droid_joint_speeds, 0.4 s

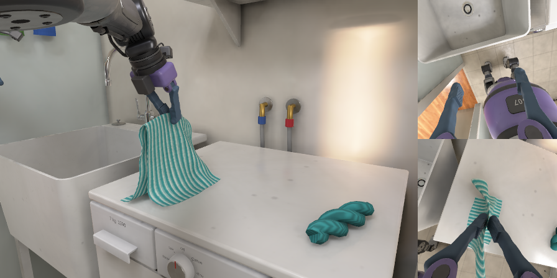R joints 109 64 -106 103 -99 67 40, 567 -361 169, 47 2 -88, 4 -100 0, 2. L joints 116 30 -91 112 -64 93 -97, 375 93 252, 0 0 -100, 0 -100 0, 100. Torso joints 219. Camera 107 -800 273, 78 58 -24, 59 -81 -2

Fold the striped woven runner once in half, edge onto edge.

[0.23, -0.44, 0.08, 0.05, 0.14, 0.29, 0.50, 0.95, 0.00, 0.00, 0.00, 0.00, 0.00, 0.00, 0.00, 0.00, 0.000]
